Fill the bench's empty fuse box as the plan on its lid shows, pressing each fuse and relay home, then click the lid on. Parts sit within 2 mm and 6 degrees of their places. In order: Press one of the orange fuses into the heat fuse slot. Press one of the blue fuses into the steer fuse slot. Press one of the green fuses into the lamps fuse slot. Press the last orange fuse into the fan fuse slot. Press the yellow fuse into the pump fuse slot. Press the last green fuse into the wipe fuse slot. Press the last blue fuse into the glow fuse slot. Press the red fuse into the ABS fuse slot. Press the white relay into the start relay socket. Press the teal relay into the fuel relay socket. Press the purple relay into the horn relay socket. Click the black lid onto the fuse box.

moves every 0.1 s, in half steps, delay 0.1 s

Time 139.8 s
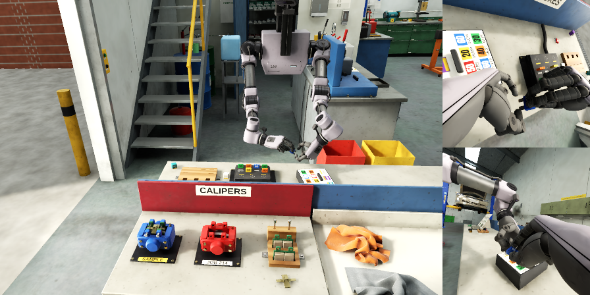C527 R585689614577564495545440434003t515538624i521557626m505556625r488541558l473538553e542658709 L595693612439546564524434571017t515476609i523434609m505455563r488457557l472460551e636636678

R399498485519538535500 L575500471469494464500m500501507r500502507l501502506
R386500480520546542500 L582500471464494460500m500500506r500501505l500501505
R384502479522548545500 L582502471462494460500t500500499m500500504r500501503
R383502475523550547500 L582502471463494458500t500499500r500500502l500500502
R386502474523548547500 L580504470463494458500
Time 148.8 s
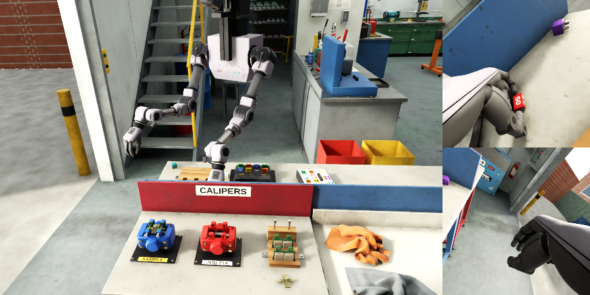C527 R377694626494600493449491415020t515529624i522564625m505564625r489540566l473538559e443657711 L484723560500600500529500596024t516480608i523427609m505457574r489460566l473462559e527654653

Li500499501
L501504503
R502500501 Lt500498501i500501501
R513498499495494496500 Lt500495500i500504500
R528494494490488492500 Li500505500
R544492491485480488500 Lt500496500i500505500
R556490489480474486500 Li500504500
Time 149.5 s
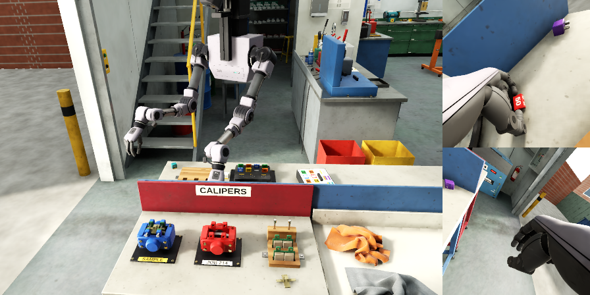C527 R379694625497599489452489413020t515529624i522564625m505564625r489540566l473538559e444657712 L484724560500600499529501596019t516477608i523430609m505457574r489460566l473462559e527654653

R563490487479472483500 Li500504501
R563488487479472481500 Lt500498501i500504501
R563488486477472481500 Lt500501500i500501500
R563488486477470481500 L501502503t500496499i500504498m500500497r500500498l500500499
R565490486477470481500 L500488504t501492497i500507496r500500497l500500497
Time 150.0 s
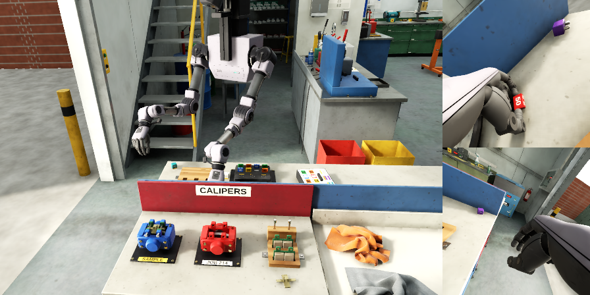C527 R395691621515595473471478407020t515529624i522564625m505564625r489540566l473538559e446661717 L484723560500600499529501596015t516476608i523435610m505457574r489460566l473462559e527654653

R563488486477472483500 L499470504503500499500m500500497
R563490486477472483500 L489458513508502501500t501490497i499510496m500500497r500500497
R564490484477472481500 L477454528519504505500m500500497r500500497l500500498
R562490483477470481500 L452454552536508512500m500500497l500500498
R562490483477470481500 L431454574552510515500m500500497r500500497l500500498
